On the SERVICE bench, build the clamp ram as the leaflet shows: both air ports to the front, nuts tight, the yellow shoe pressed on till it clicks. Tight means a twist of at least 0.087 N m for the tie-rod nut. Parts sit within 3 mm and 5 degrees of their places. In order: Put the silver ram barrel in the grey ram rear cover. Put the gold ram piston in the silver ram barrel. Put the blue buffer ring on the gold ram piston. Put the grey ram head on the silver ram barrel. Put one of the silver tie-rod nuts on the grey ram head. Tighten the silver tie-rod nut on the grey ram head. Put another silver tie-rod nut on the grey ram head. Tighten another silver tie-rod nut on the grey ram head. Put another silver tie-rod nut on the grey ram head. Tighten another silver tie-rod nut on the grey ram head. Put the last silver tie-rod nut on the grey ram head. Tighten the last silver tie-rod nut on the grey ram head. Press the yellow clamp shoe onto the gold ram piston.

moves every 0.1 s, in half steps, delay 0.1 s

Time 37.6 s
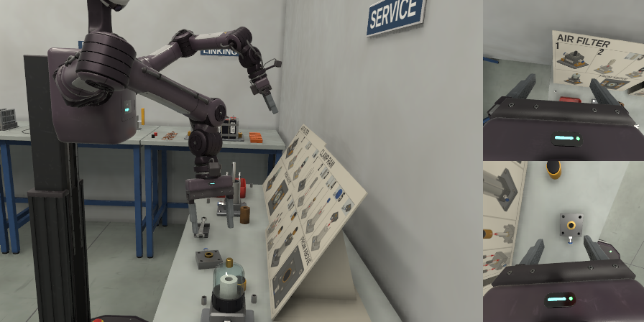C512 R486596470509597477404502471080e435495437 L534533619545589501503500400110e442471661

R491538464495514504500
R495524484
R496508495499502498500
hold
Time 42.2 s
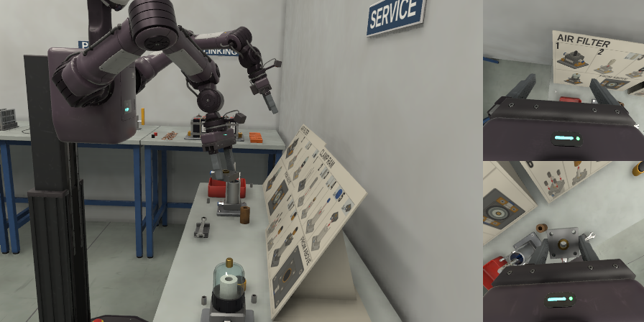C512 R493568523524597490461500408057e453472467 L534533619545589501503500400110e442471661

R512466609500456500500e523482570
R511472610502460499500e521488574
R509484601502468499500e520496573
R508496587502474499500e518502567
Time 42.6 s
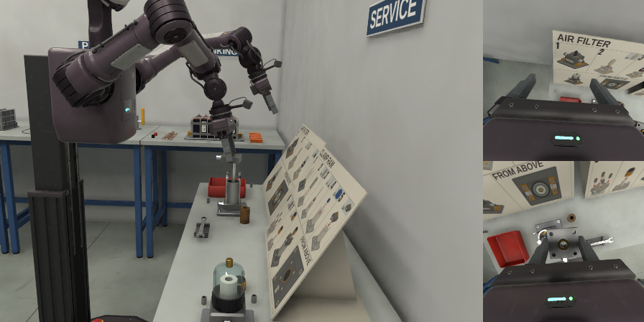C512 R497563547526597497490499400057e458468483 L534533619545589501503500400110e442471661

R503510560503482500500
R503516533502490499500
R501510512
R497502500500500500500
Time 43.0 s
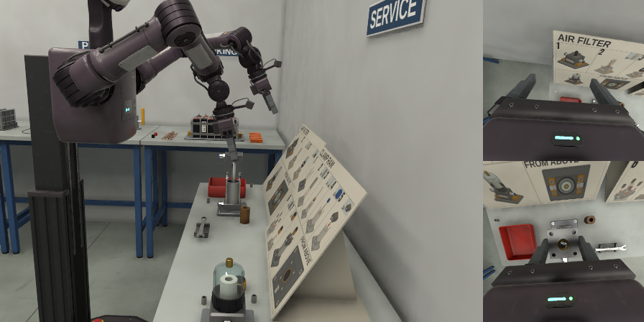C512 R498565557526597500500500400057e461470490 L534533619545589501503500400110e442471661

hold
hold
hold
hold
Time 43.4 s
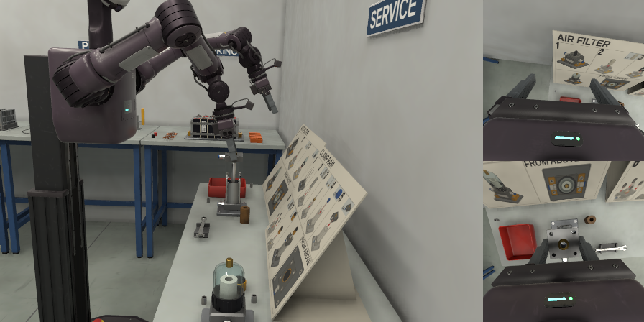C512 R498565557526597500500500400057e461470491 L534533619545589501503500400110e442471661

R499498496
R498498494
hold
hold
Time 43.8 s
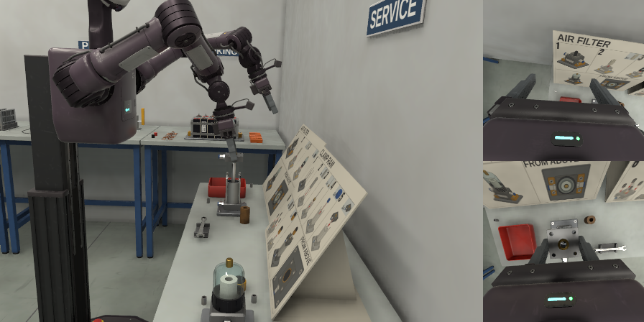C512 R498565556526597500499500400057e461470490 L534533619545589501503500400110e442471661

hold
R498506497
R499514496
R498516497502498499500
R498512497
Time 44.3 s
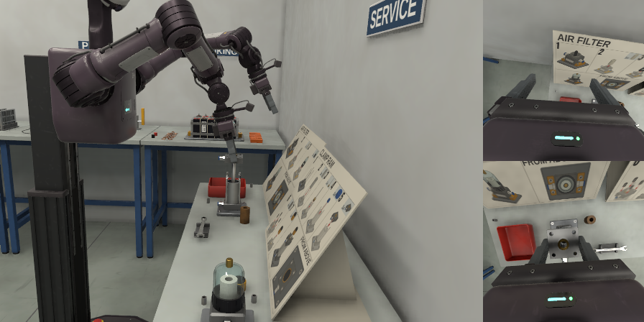C512 R498568556526597500500500400057e461471490 L534533619545589501503500400110e442471661

R496508498
hold
hold
hold
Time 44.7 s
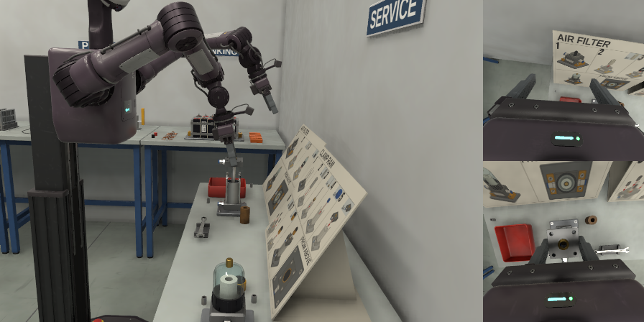C512 R498569556526596501500500400057e462472490 L534533619545589501503500400110e442471661

R498510497
R498522497
R499532498
R498536497
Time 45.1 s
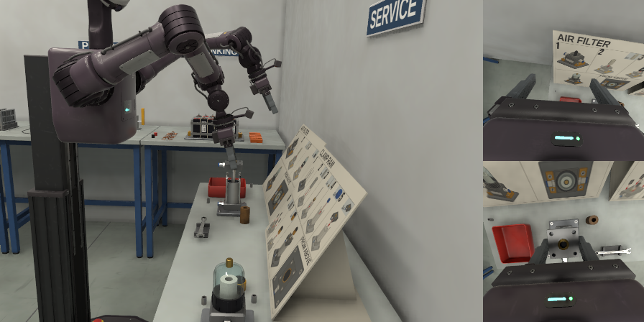C512 R498574556526597501500500400057e463475491 L534533619545589501503500400110e442471661

R498530497
R497518500
R498508497
hold
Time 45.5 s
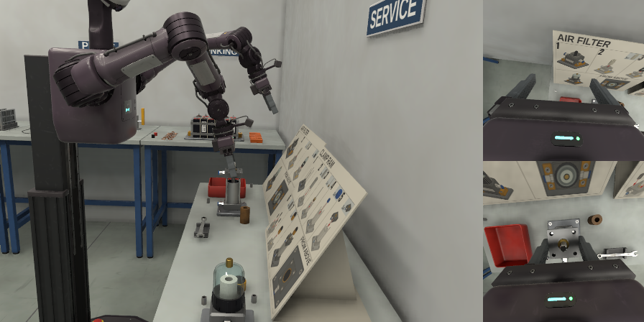C512 R498579556526596501500500400057e465477492 L534533619545589501503500400110e442471661

hold
R498508497
R498518497
R498518497
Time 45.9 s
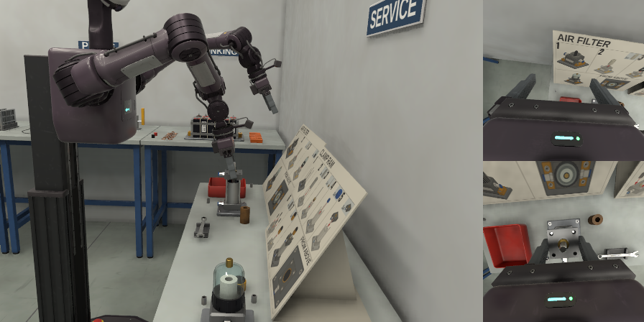C512 R498581556526597501500501400057e465479492 L534533619545589501503500400110e442471661

R498514497
hold
hold
R498498497
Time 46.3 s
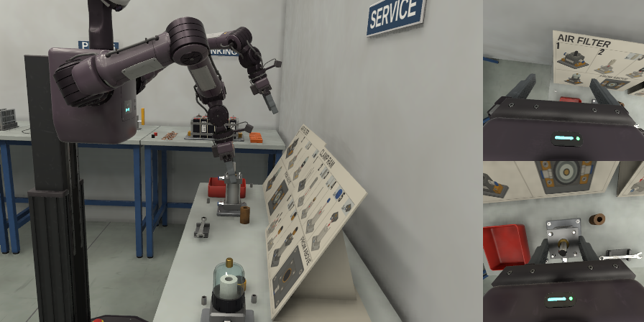C512 R498584556526596501500501400057e466480492 L534533619545589501503500400110e442471661

hold
R498500497500500500515
hold
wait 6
R497494500
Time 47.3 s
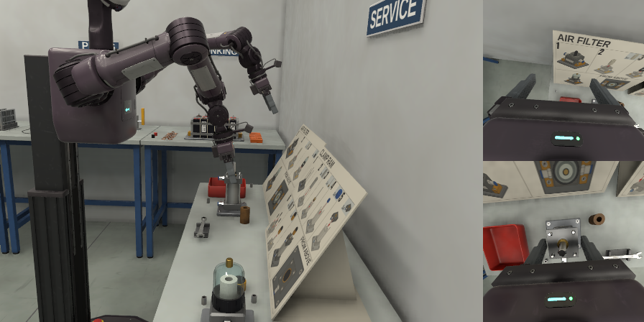C512 R498584556526597500500500400072e466480492 L534533619545589501503500400110e442471661

R497474500e494484502
R499452498e488472497
R498430494502504499500e482466486
R496418485503508500500e478464471
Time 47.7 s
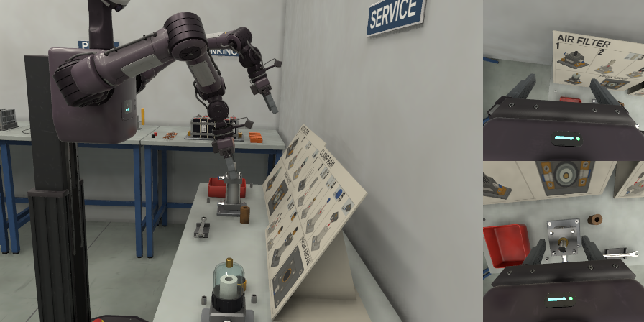C512 R498577556526596501500501400072e463474490 L534533619545589501503500400110e442471661

R495424461507512500500e473470445
R496438435512516496500e467480417
R495460411515520493500e460496395
R496478395516526491460e451510384
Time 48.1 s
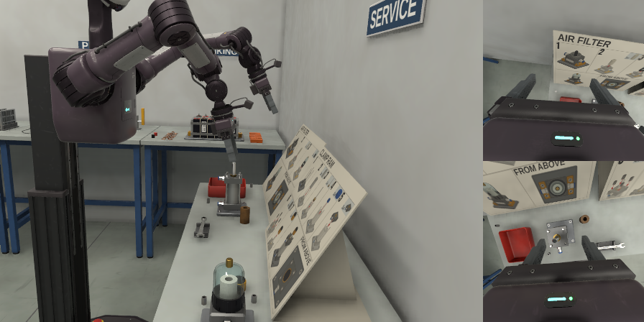C512 R497561546529596504489508401072e455469472 L534533619545589501503499400110e442471661

R494496389516530488460e445524388
R495506391515532486460e440532395
R495514391510534487461
R495518391507536487500
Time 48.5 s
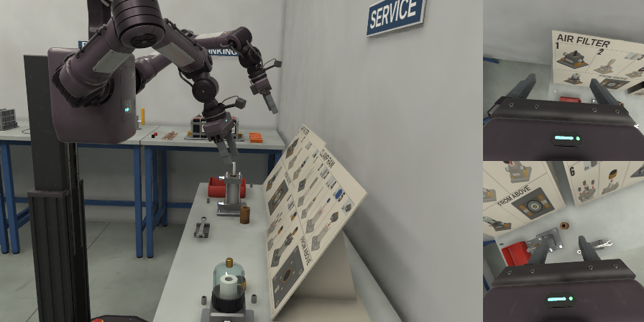C512 R496561521540592508468521408045e440476448 L534533619545589501503500400110e442471661

R494524389506538491500
R492528388504540495500
R491532389503542498500
R491534389502542499500
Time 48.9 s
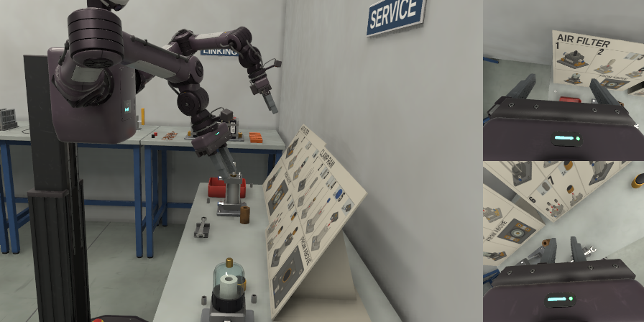C512 R495567496546589499444528422027e425488434 L534533619545589501503500400110e442471661

R491536389503542500500
R490536392506542501500
R487538394506540505500
R487542397507538510500
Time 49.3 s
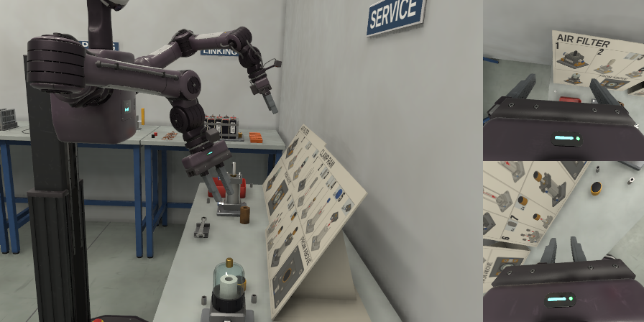C512 R492575472543589488422530445027e411501427 L534533619545589501503500400110e442471661

R486542403509536516500
R485544408513532523500
R486542415517530525500
R485544418517528525500
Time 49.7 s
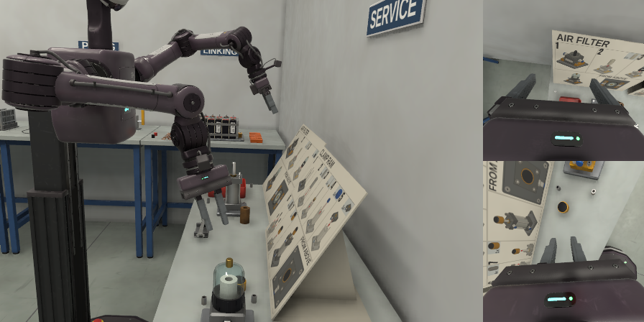C512 R489585450526596487407521470027e407505426 L534533619545589501503500400110e442471661

R485546418517526525500
R485546421517524525500
R487546427513520520500
R490546437508516514500e539506508
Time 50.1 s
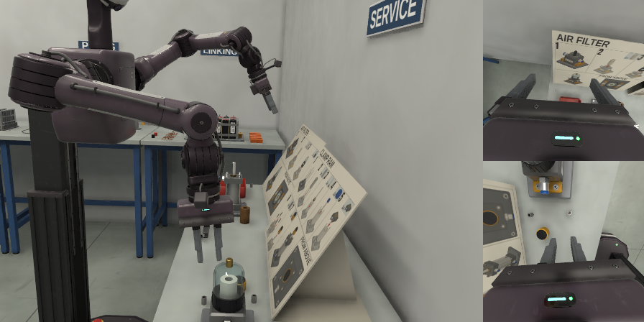C512 R486596432506600497401505491027e413504427 L534533618545589501503500400110e442471661

R492540456503512508500e528510507
R495530476500508503500e522510506
R497512490e514506505
Re507502502
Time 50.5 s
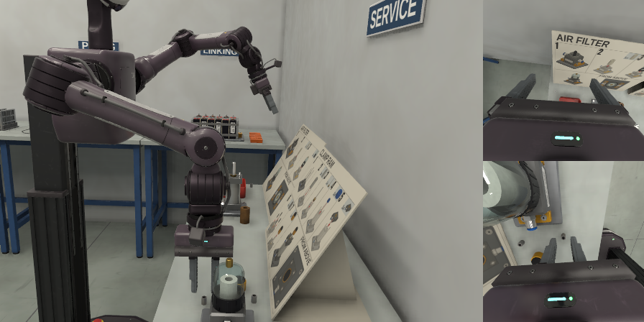C512 R485605423500600500400500499027e417506428 L534533618545589501503500400110e442471661

R497498502500500500500
hold
hold
hold
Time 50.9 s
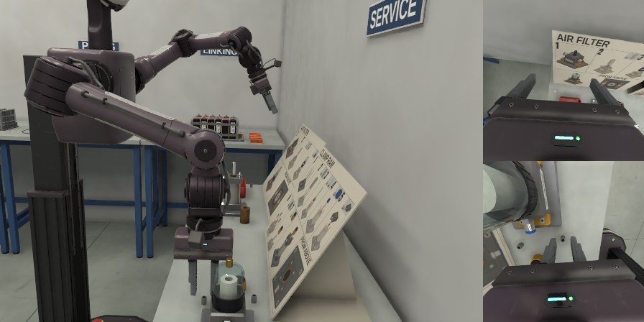C512 R485605423500600500400500499027e417506428 L534533619545589501503500400110e442471661

hold
R498496504
R498496507
hold
hold
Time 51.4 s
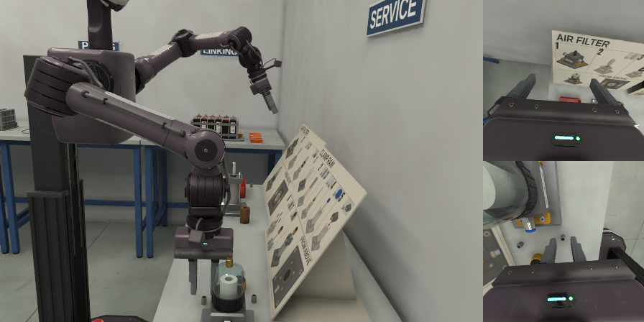C512 R485605424500600500400500499027e417506428 L534533619545589501503500400110e442471661

hold
R498506501500494500500
R500516500500490500500
R500520500499492498500
R498516501
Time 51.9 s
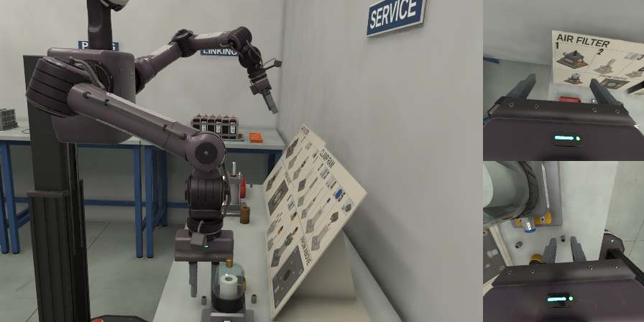C512 R485607424500600500400500495027e418506429 L534533619545589501503500400110e442471661

R498508504
hold
hold
R498496501500500500472
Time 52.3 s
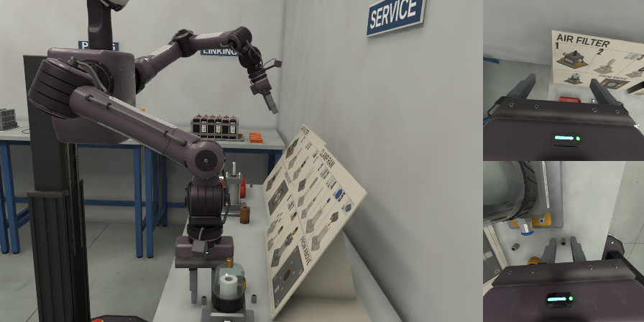C512 R485609424500600500400500494027e418507429 L534533619545589501503500400110e442471661

hold
R498498501
hold
hold
hold
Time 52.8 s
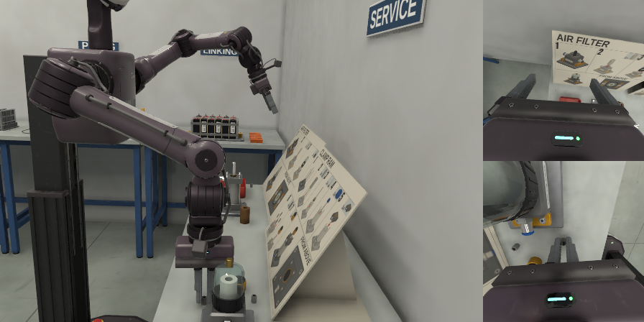C512 R485609424500600500400500494009e418507429 L534533619545589501503500400110e442471661

hold
hold
R494478509500496500500
R493460520499488498500
R489452538496478495500
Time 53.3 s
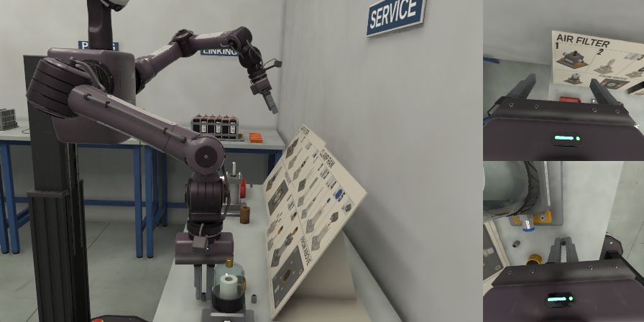C512 R485605426501600500401501490009e416506428 L534533618545589501503500400110e442471661

R486454554494470495500
R486458558491464492500
R488462560489462488500
R490466556489460488500
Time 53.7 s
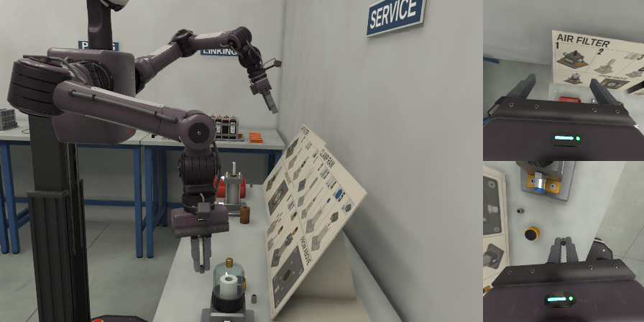C512 R482596438508599494407506464009e407507426 L534533619545589501503500400110e442471661

R491468554489458488500
R494470555486458488500
R496470554485458487500
R496470554486458488500
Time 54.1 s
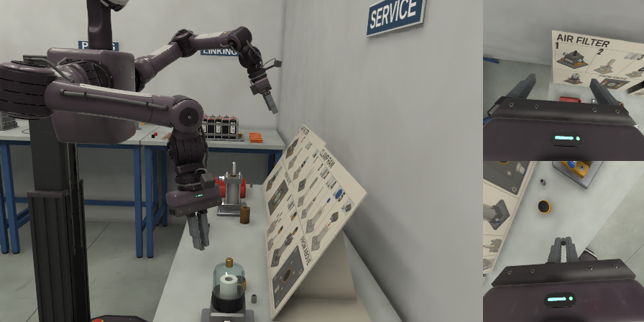C512 R482589450521597487424508435009e403508426 L534533619545589501503500400110e442471661

R496472554484456489500
R497474552483456491500
R496474554484454492500
R496474554485454494500
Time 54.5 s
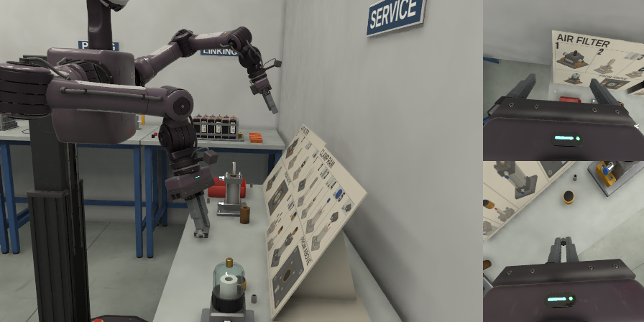C512 R481584461532593485452502412009e403508426 L534533619545589501503500400110e442471661

R498474554484454495500
R498476554484452495500
R497478555485452497500
R497476555484452499500e534478509
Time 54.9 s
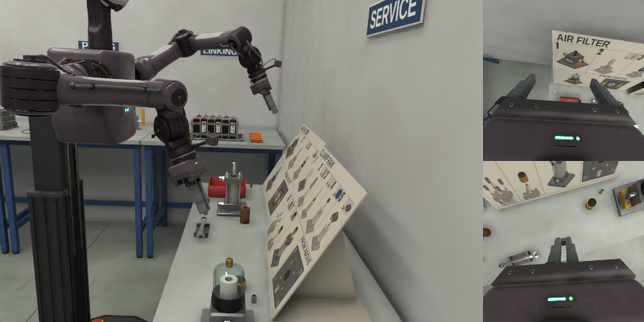C512 R481578473541590487487492401009e407506426 L534533619545589501503500400110e442471661

R500476556483450501500
R500478556484450502500
R498480557485452504500
R498478557487450503500
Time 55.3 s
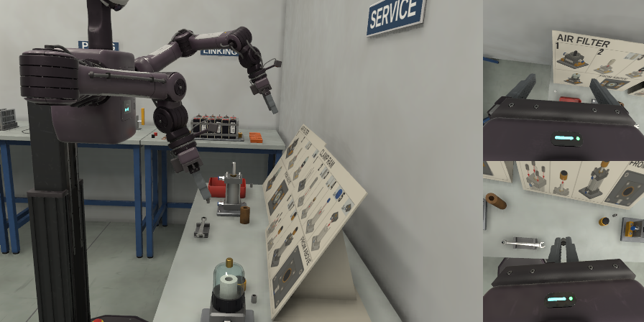C512 R482574485543590491524479405009e416501428 L534533619545589501503500400110e442471661

R498478557487450503500
R500480556486450501500e544470522
R501482557484450499500
R501482557484450499500
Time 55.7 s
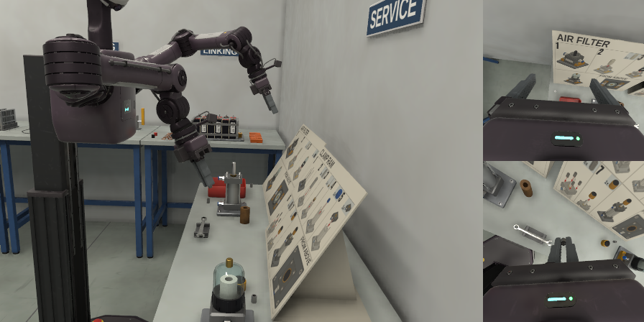C512 R482569498544590498559469425009e425495432 L534533619545589501503500400110e442471661

R501482557486450501500
R501482557486450501500
R502482556486452501500
R502484556487452503500e538468536
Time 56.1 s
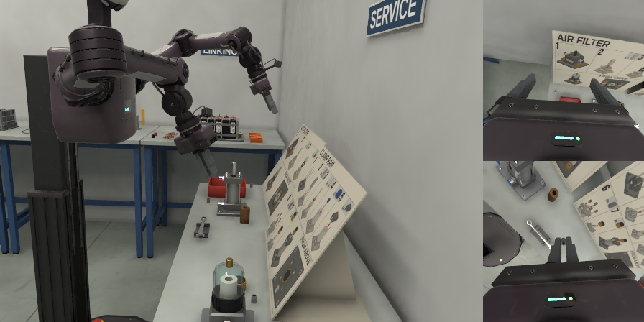C512 R483566511543590504582463457009e434489438 L534533619545589501503500400110e442471661

R502486559485450504500e539470538
R502486559485452507500e544476542
R501488557486454508500e542478546
R502490556486454508500e540478545
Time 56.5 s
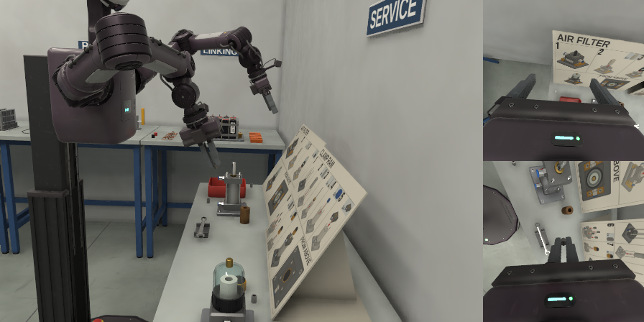C512 R485563524536593509593465494009e444483448 L534533619545589501503500400110e442471661

R502490556486454511500e542482551
R502492556487454513500e539480558
R504494558487454513500e533468566
R505494556487456513500e527462572
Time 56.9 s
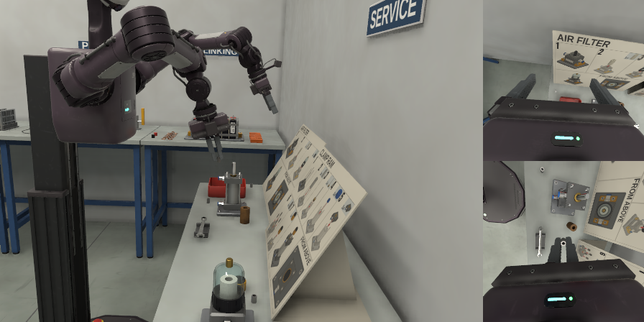C512 R486562536523597509592475531009e452477461 L534533619545589501503500400110e442471661

R507496555487458513500e530472575
R508502557488458514500e532486579
R509508558490458513500
R512514559490460513500
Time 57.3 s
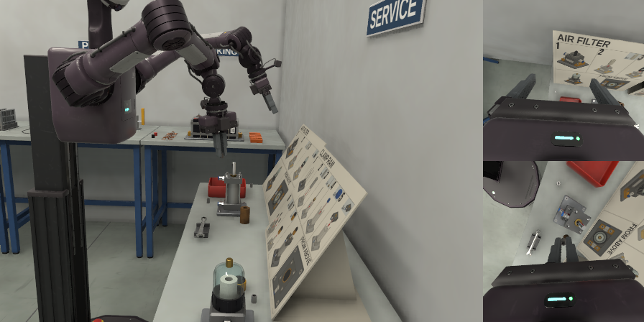C512 R489562549510599505578489562009e459473478 L534533619545589501503500400110e442471661

R512522556491462512500
R511536547493464510500
R508548537495468506500
R503546520498476504500
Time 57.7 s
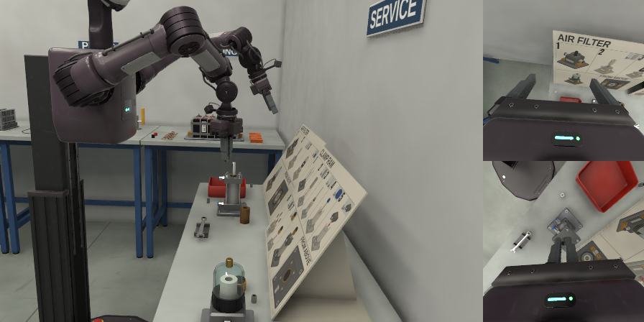C512 R492570561501600501559499581009e464475495 L534533619545589501503500400110e442471661

R499534506498484501500
R499518498
hold
hold
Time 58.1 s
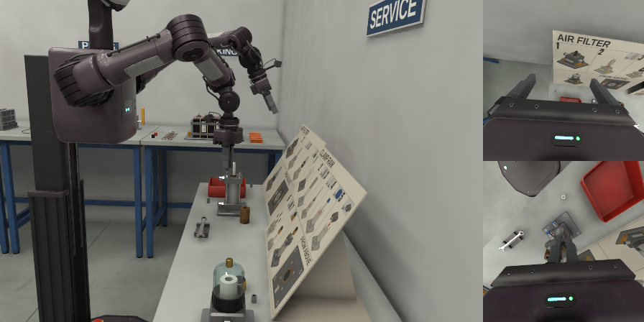C512 R492575562500600500553500585009e465478497 L534533619545589501503500400110e442471661

hold
hold
hold
hold
R498500494
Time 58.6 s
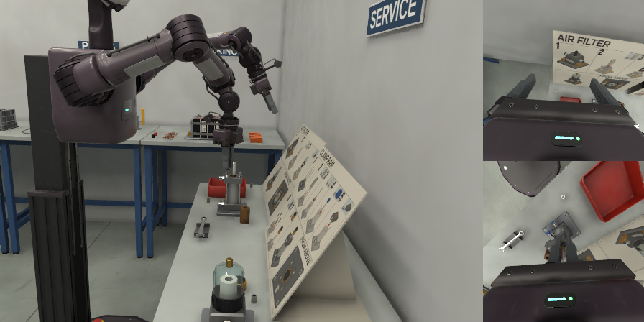C512 R492575562500600500553500585009e465478497 L534533619545589501503500400110e442471661

hold
hold
hold
R498504497
R498510497
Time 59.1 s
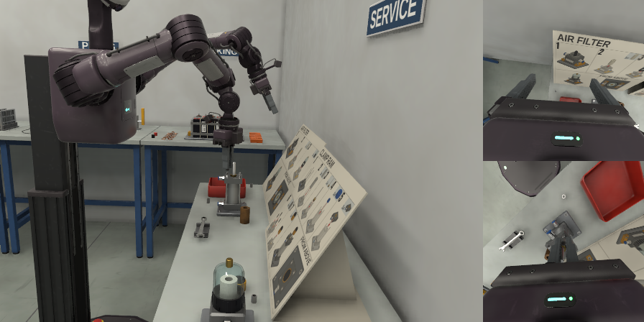C512 R492576561500600500553500585009e465478497 L534533619545589501503500400110e442471661

R498512497
R499510498500508500500
R498508497500548500500
R499502496500590500500
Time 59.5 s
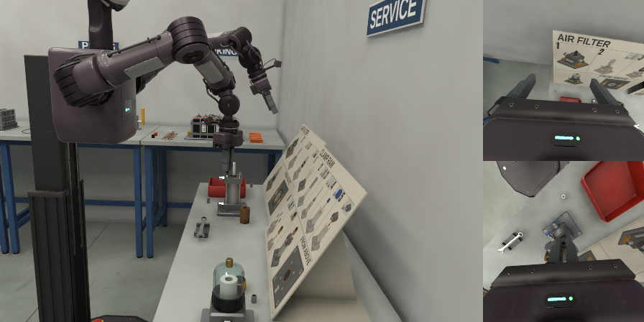C512 R492578561500600500559500581009e466480497 L534533619545589501503500400110e442471661

R499502496501610502500
R499502496501614502500e506518498
R498502497500614500500e502508503
R498502497498614501500e501500504
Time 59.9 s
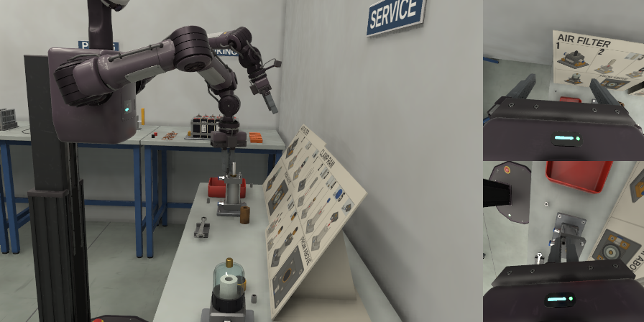C512 R492578561499600501599500512009e468484495 L534533619545589501503500400110e442471661

R498502497498614501500
R498502497498614501500e501504504
R498502497498614501500e500500503
R498502497498616501500e501500504
